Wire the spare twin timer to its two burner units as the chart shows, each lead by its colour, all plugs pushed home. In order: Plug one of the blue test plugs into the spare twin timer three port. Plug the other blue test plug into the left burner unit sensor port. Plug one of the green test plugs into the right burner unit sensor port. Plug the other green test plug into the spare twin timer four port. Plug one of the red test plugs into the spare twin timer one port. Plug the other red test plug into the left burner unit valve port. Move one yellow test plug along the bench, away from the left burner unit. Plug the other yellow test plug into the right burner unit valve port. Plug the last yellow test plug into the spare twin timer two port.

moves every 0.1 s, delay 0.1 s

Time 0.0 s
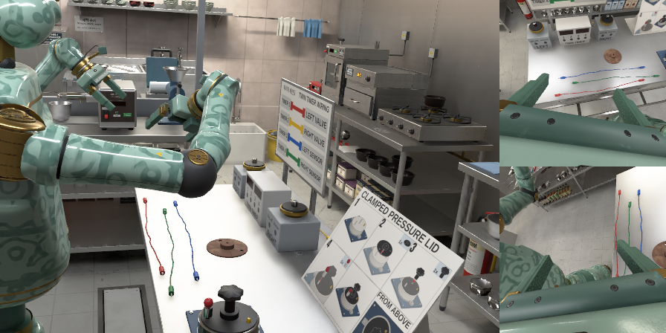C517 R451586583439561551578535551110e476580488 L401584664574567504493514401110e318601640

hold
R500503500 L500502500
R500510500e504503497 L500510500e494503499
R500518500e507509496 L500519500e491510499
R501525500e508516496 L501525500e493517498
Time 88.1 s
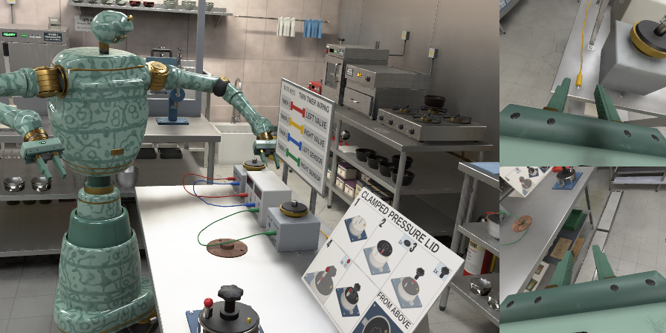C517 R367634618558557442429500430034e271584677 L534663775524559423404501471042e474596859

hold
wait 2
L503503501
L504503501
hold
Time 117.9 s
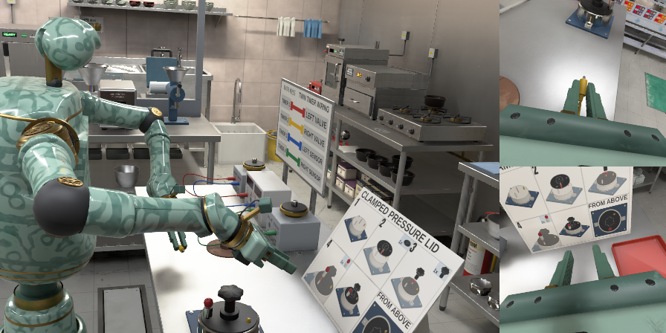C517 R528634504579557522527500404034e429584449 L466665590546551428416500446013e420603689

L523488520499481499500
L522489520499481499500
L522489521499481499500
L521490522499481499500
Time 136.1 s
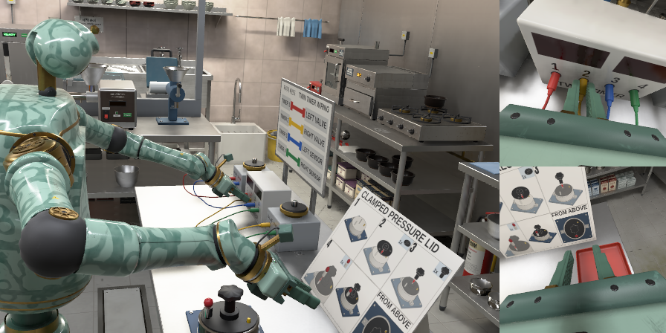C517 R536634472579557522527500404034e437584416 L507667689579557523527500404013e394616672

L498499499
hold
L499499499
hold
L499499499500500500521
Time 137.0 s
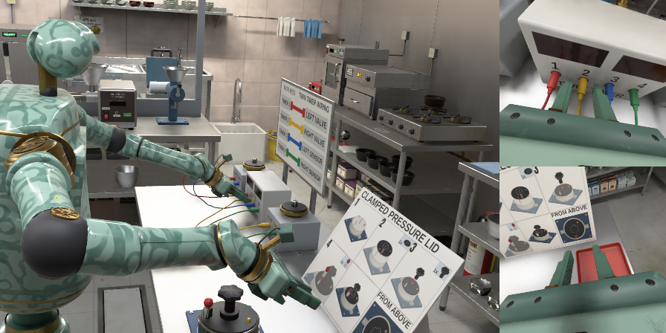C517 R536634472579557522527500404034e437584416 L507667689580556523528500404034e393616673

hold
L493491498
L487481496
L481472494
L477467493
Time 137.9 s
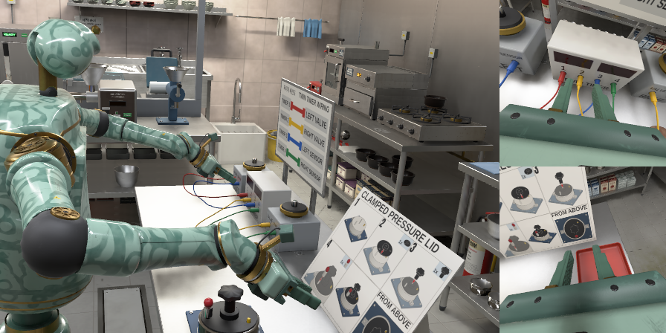C517 R536634472579557523527500404034e437584416 L490643684580556523528500404034e377602680

L483476495
L488483496
L494491498
hold
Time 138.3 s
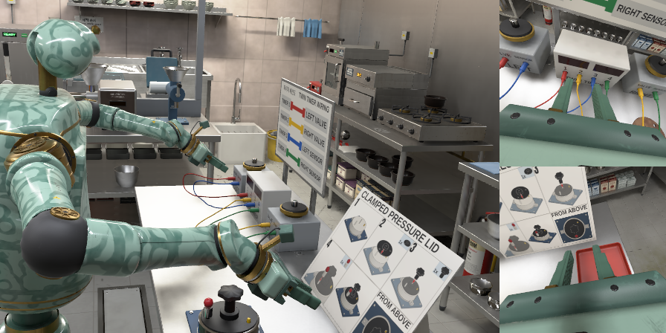C517 R536634472579557523527500404034e437584416 L486637683580556523528500404034e371597681

hold
hold
hold
hold
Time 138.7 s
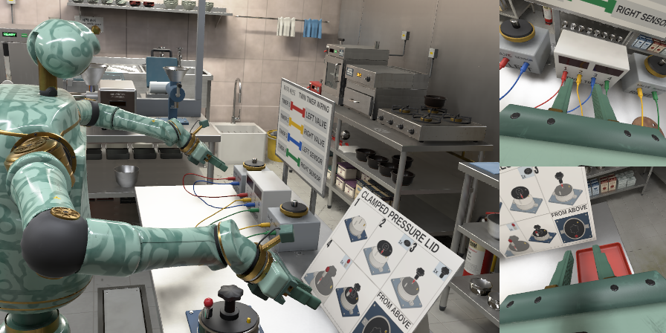C517 R536634472579557522527500404034e437584416 L486637683580556523528500404034e371597681

hold
hold
hold
hold
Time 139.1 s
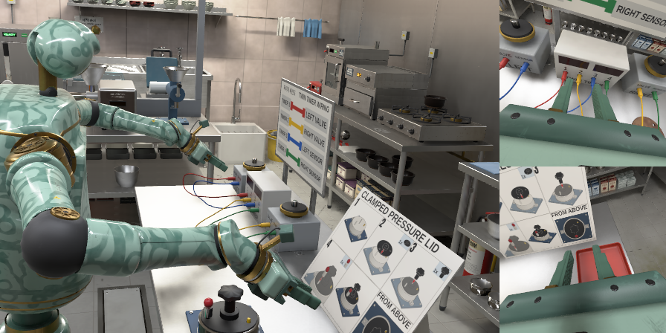C517 R536634472579557522527500404034e437584416 L486637683580556523528500404034e371597681

done
